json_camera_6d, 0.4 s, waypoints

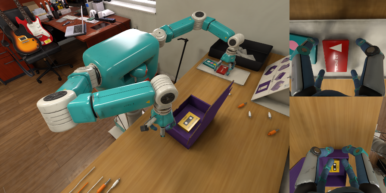R 67 126 562, 6 68 73, 1 -73 68, 32, tips 0 -23 123, 23 0 123, 0 23 123, -22 0 123. L 576 -203 1023, 7 66 75, 100 -10 0, 110, tips 0 62 123, 64 0 122, 0 -61 124, -61 0 123. Base. Camera 672, -6 -68 -73
{"right": {"position": [0.067, 0.126, 0.562], "rotation": [-0.998, 0.038, 0.052, 0.007, -0.733, 0.680], "gripper": 0.032, "thumb": [0.000, -0.023, 0.123], "index": [0.023, 0.000, 0.123], "middle": [0.000, 0.023, 0.123], "ring": [-0.022, 0.000, 0.123]}, "left": {"position": [0.576, -0.203, 1.023], "rotation": [-0.071, -0.743, 0.665, 0.995, -0.098, -0.003], "gripper": 0.110, "thumb": [0.000, 0.062, 0.123], "index": [0.064, 0.000, 0.122], "middle": [0.000, -0.061, 0.124], "ring": [-0.061, 0.000, 0.123]}, "base": [0.000, 0.000, 0.000]}

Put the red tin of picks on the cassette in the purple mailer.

{"right": {"position": [0.068, 0.125, 0.562], "rotation": [-0.998, 0.037, 0.051, 0.007, -0.732, 0.681], "gripper": 0.032, "thumb": [0.000, -0.022, 0.123], "index": [0.023, 0.000, 0.124], "middle": [0.000, 0.023, 0.123], "ring": [-0.022, 0.000, 0.124]}, "left": {"position": [0.576, -0.198, 1.031], "rotation": [-0.071, -0.726, 0.684, 0.996, -0.094, 0.004], "gripper": 0.083, "thumb": [0.000, 0.049, 0.123], "index": [0.046, 0.000, 0.123], "middle": [0.000, -0.045, 0.123], "ring": [-0.045, 0.000, 0.123]}, "base": [0.000, 0.000, 0.000]}
